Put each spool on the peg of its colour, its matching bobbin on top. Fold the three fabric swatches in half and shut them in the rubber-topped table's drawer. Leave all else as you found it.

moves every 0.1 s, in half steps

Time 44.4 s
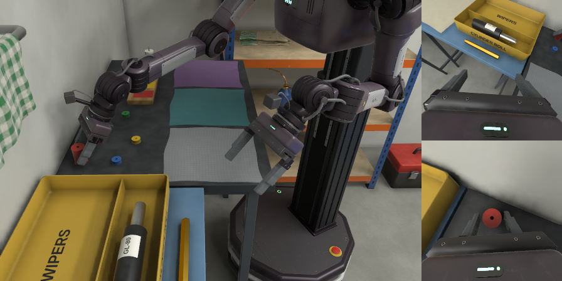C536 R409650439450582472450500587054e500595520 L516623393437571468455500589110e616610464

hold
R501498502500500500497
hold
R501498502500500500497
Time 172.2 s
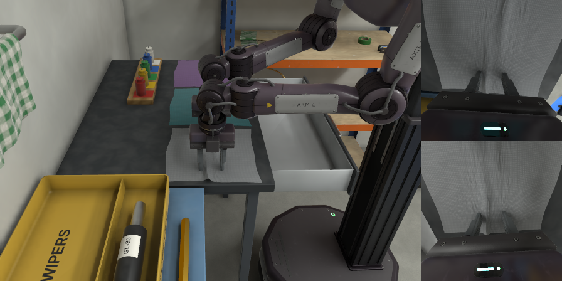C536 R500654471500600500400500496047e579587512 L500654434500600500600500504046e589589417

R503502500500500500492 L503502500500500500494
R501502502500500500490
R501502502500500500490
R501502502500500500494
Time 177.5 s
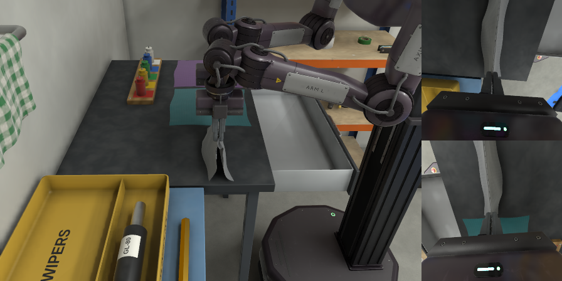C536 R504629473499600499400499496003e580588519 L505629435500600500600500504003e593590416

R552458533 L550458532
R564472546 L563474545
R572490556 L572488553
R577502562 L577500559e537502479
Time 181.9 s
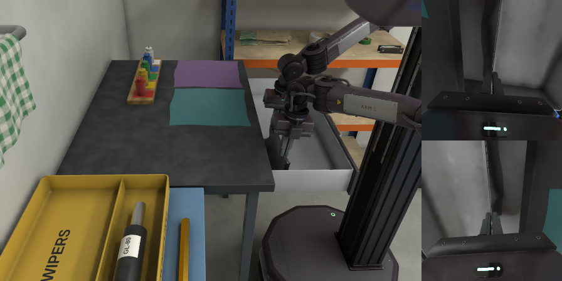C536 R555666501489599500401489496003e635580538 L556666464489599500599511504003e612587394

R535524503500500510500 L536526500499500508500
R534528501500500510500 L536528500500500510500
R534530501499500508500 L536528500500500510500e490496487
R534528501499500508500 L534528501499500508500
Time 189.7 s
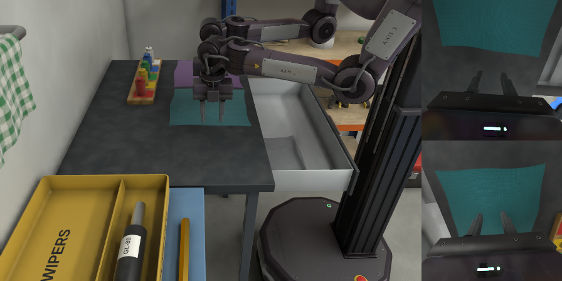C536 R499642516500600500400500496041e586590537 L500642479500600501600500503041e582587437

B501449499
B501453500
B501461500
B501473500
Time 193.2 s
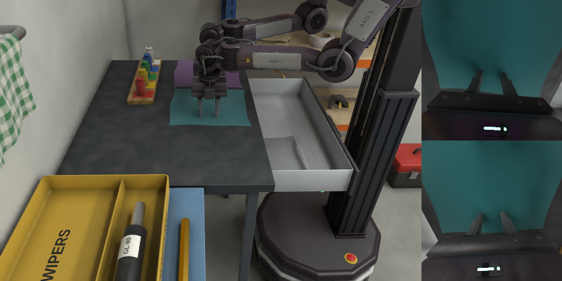C536 R498654538500600500400500496041e586590559 L498654500500600500600500504042e579587461

L502504499
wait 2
R502502499500500500490 L502502499500500500490
R502502499500500500490 L502502499500500500490
R502502499500500500490 L502502499500500500490
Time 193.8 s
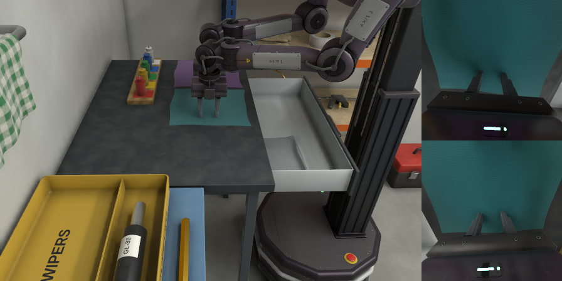C536 R498654538500600500400500496041e585590559 L498654500500600500600500504042e579587461

hold
hold
R502502499500500500503 L503502500500500500503
R502502499500500500495 L504502499500500500494
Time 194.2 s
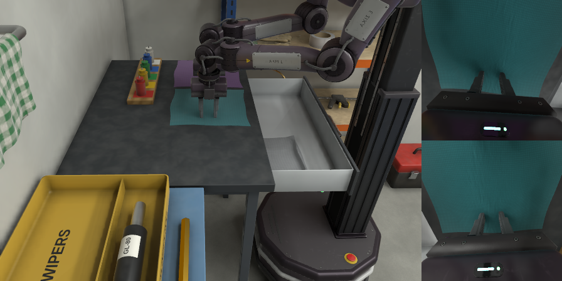C536 R498654538500600500400500496031e585590559 L498654500500600500600500504035e579587461

L504502499500500500490
L503502500500500500490
R502502499500500500490 L504502499500500500490
hold
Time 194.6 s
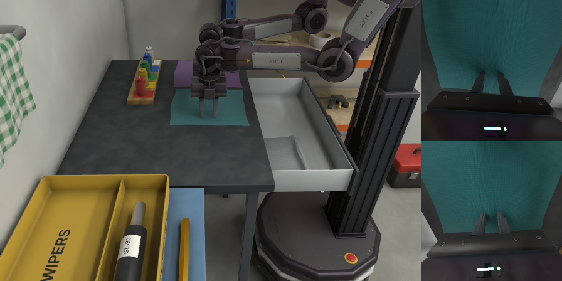C536 R498654538500600500400500496025e585590559 L498654500500600500600500504025e579587461

R503502500500500500503 L502502499500500500503
R503502500500500500494 L502502499500500500494
L502502499500500500490
L502502499500500500490
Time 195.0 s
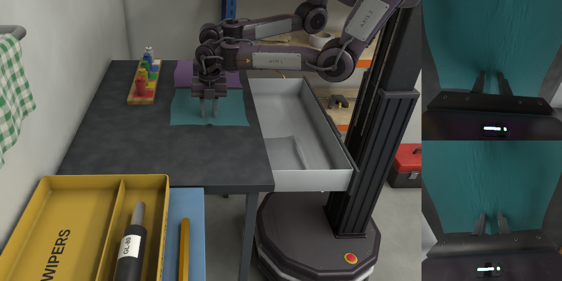C536 R498654538500600500400500496025e585590559 L498654500500600500600500504028e579587461

L502502499500500500490
R503502500500500500490
L503502498500500500503
R502502499500500500503
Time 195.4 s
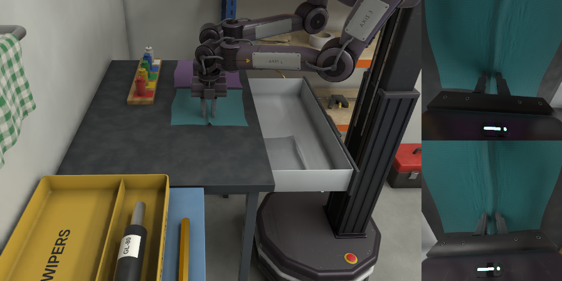C536 R498654538500600500400500496018e585590559 L498654500500600500600500504021e579587461

R502502499500500500494 L504502499500500500490
L504502499500500500490
L503502498500500500490
R503502500500500500490
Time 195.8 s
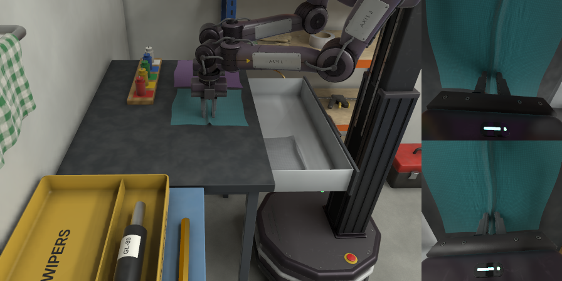C536 R498654538500600500400500496012e585590559 L498654500500600500600500505019e579587461

hold
R503502500500500500505
hold
hold
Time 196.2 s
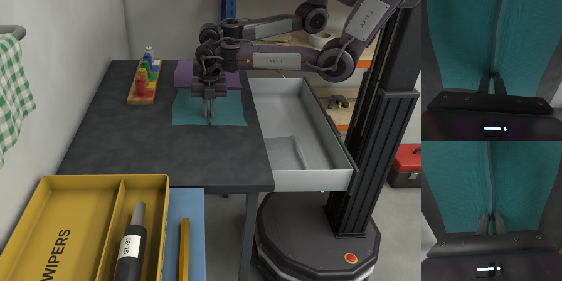C536 R498654538500600500400500496014e585590559 L498654500500600500600500505012e579587461

hold
L503502500500500500503
R503502500500500500493 L503502500500500500496
R503502500500500500493
R503502500500500500493 L502502499500500500495
hold
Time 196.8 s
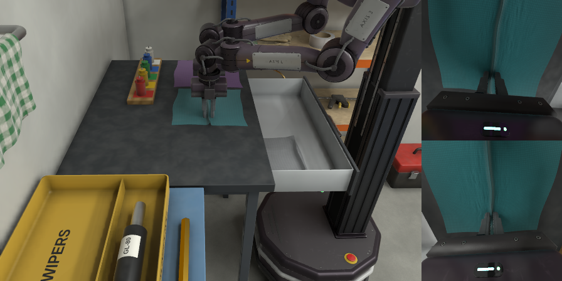C536 R498654538500600500400500496004e586590559 L498654500500600500600500505014e579587461

R503502500500500500504
L503502500500500500503
R503502500500500500495 L503502500500500500495
hold
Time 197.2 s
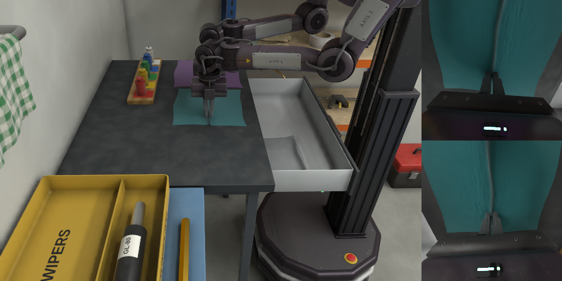C536 R498654538500600500400500496006e586590559 L498654500500600500600500505006e579587461

hold
hold
hold
hold
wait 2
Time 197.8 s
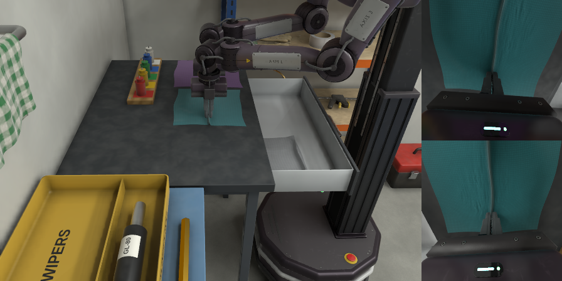C536 R498654538500600500400500496002e586590559 L498654500500600500600500505002e579587461

R500492500 L504492499500502500500
R500480500502498499500 L506478498
R500462500 L506462498498502501500
R503448500 L507448499
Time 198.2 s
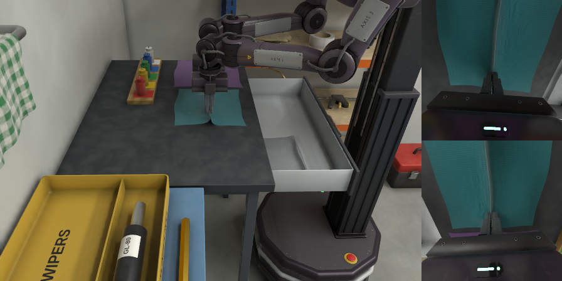C536 R498649538500600500400500496002e585590560 L499649500499600500600501503002e580587460

R504436499 L509436498
R507430499 L512430499
R511426501 L516428500
R519428505 L521430504
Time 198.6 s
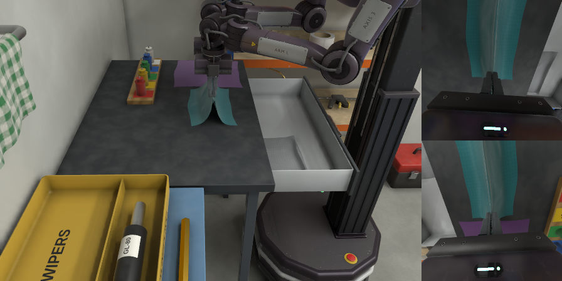C536 R499633538500600500400500496002e585590563 L501633501499600500600501503002e582588460

R530434509 L527434509
R541442516e515500526 L540440515
R557458527e536502533 L558456525
R572474537e559500533 L572474537
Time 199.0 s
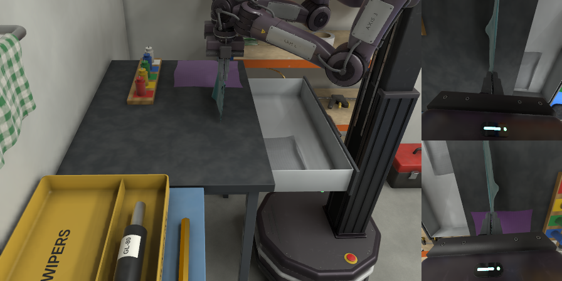C536 R510622543500600500400500496002e591590569 L511622505499600500600501503002e586589459

R578490548e572498530 L577490546
R576500555 L575500553
R573506557 L573506557
R569506555 L569506555
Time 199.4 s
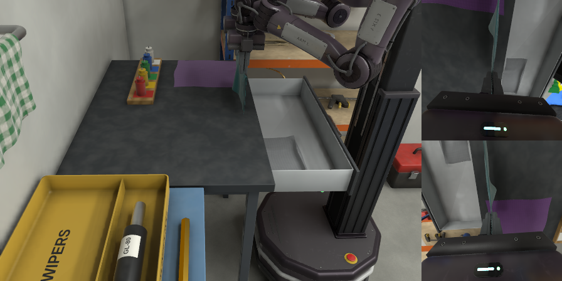C536 R526622555500600500400500496002e609589574 L528622517499600499600501503002e591590457

R560514544 L560514544
R552520533 L552522533
R548524529 L548524526
R547528527 L547528527
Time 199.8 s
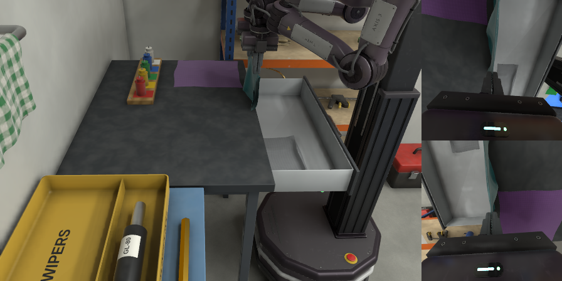C536 R537627563500600500400500496002e624584573 L539627525499600500600501503002e594590456

R544548527 L544548527
R539568523 L537570522
R527574512 L524574511
R511566501 L511566501
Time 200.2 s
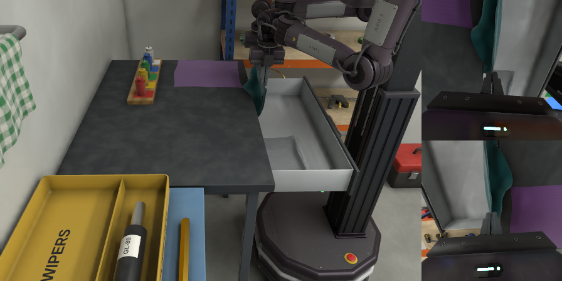C536 R544641567501600500400501496002e633581565 L546641529499600499600501503002e596590455

R503550498 L503550498
R502532499 L500532497
R502514499 L502514499
hold
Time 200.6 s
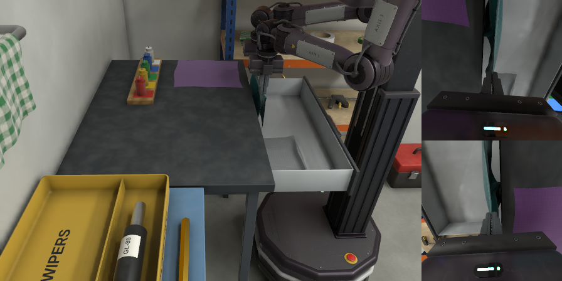C536 R544648567500600500400500496002e633581562 L546647529499600500600501503002e597590455

L503500498
hold
R502498499
hold
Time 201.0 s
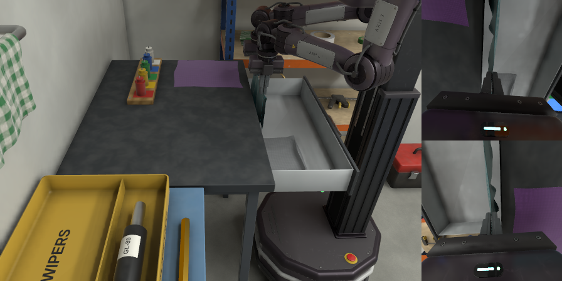C536 R544648567500600500400500496002e633581562 L546648529499600500600501503002e597590455

hold
L499498498
hold
hold
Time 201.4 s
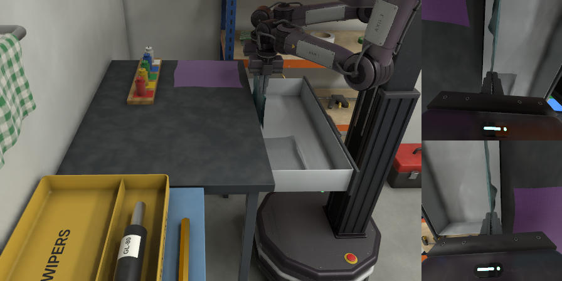C536 R544648567500600500400500496002e633581562 L545647529499600500600501503002e597590455

hold
hold
hold
hold
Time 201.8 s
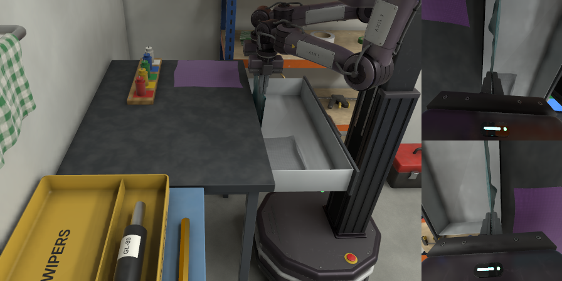C536 R544648567500600500400500496002e633581562 L545647529499600500600501503002e597590455

hold
hold
hold
hold
